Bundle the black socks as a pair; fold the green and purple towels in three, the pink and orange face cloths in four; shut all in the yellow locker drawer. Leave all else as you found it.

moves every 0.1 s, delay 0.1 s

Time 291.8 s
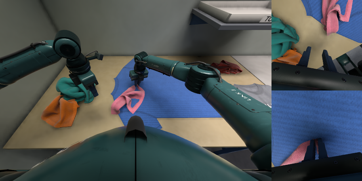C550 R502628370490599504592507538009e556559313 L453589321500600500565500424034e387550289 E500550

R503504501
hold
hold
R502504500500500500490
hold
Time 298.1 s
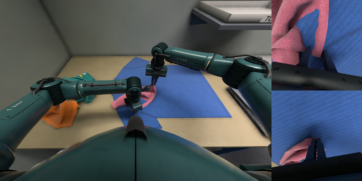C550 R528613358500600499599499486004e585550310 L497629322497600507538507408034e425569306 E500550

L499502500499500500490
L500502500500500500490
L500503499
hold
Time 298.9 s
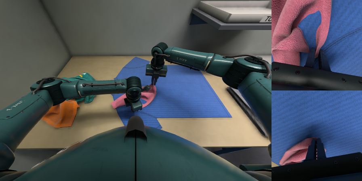C550 R528613358500600499599499486004e585550310 L497629322497600507538508408011e425569306 E500550

L500503498499500500495
hold
hold
hold
L500502499499500500490
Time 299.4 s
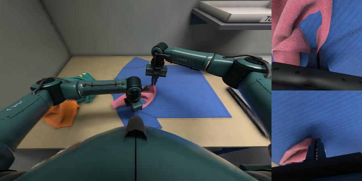C550 R528613358500600499599499486004e585550309 L497628322497600507538508408006e425569306 E500550

hold
L499503499
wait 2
R503494499501508501500 L497495503500502500500
R507488498502516502500 L494487507500503500500
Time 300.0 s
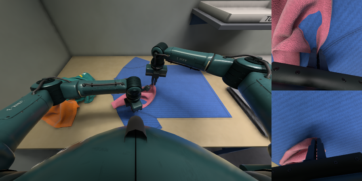C550 R528613358500600499599500486004e585550309 L497628322497600507538507408004e424569306 E500550

R509484498502519503500 L492480511501504500500
R507485498501519504500 L492478510501504500500
R506484497501519504500 L492477511501504501500
R505483497502519503500 L492476510500504501500
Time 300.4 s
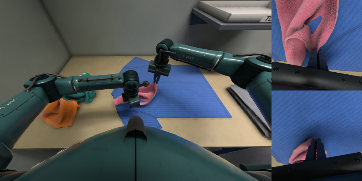C550 R531608357497600502593504463004e590548307 L494622325498600508533508406004e422565307 E500550

R504481497502518503500 L491475510501505501500
R503480497502519504500 L490475510501505500500
R501480496503519504500 L490473512503505500500
R500480495504518503500 L490472512504506501500
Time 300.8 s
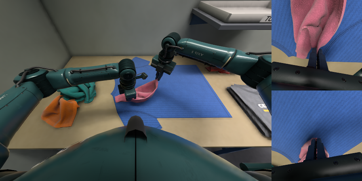C550 R533600356493600506580510440004e595546305 L491611330497600509527510404004e419559308 E500550

R499478495505518503500 L489471512505507501500
R499476495505518503500 L488470512505507501500
R499475495505519503500 L487468513506508501500
R499474495505519503500 L487467513506508501500
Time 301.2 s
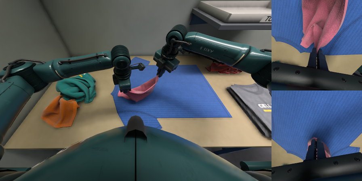C550 R532591354491598515561517423004e599543303 L486599335498599516518516403004e415552308 E500550

R499473495505518503500 L487466513506507501500e489478498
R499473495505518503500 L487465512506507501500
R498471495505518504500 L488464511506507501500
R498471495505518504500 L489464510506507501500
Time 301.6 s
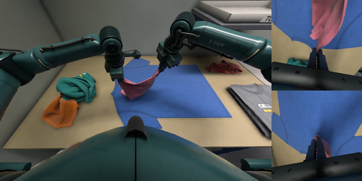C550 R532580352492597524538525411004e601539302 L481585340499597525508525403004e410544307 E500550

R498469497505515502500 L489463510506505501500
R498468498506512501500 L490463510506503500500
R497466498506509501500 L491461510506501500500
R497464497506508501500 L491461509507500500500
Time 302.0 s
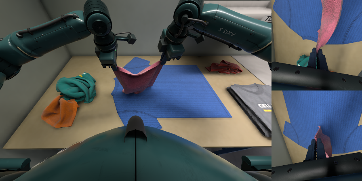C550 R531567350495594533518534407004e601533302 L476570344500595533500533405004e406537306 E500550

R497463498506508501500 L492460508507500501500
R496461498507508501500 L492459508507500500500e496472494
R496461499507508501500 L493458507507500500500e496467492
R497462499506507501500 L494460506506500500500e498473493
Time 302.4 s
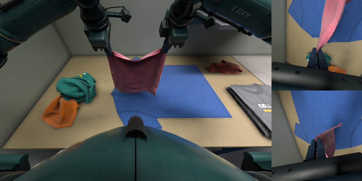C550 R530551349498591542507542410004e598525302 L473553348500591541500541409004e405528304 E500550

R498475499 L496474504504500500500
R499491500502502500500
R500500501
R500501500500500500500
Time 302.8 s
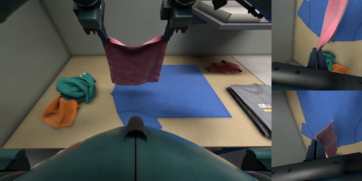C550 R529541349500588547500547412004e596520303 L471542349500589546500546411004e405521302 E500550

L500500499
hold
hold
hold
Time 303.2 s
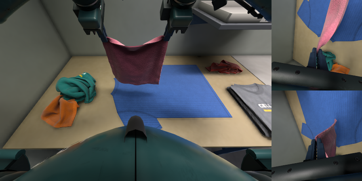C550 R529541349500588547501547412004e596520303 L471542349500589546500546411004e404521302 E500550

hold
hold
hold
hold
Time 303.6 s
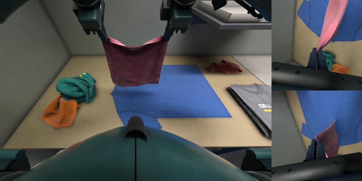C550 R529541349500588547501547412004e596520303 L471542349500589546500546411004e404521302 E500550

hold
hold
hold
hold
